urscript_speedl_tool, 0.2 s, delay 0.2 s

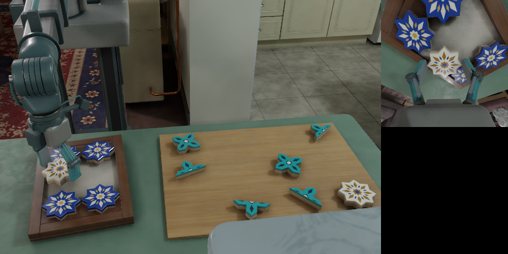R -288 578 645, 0 100 0, 85 0 -52, 78. Camera 637, 0 59 81, 100 0 0

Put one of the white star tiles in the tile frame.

speedl(in_tool([0.003, -0.002, 0.024, 0.00, 0.00, 0.00]), a=5)
rq_move(74)
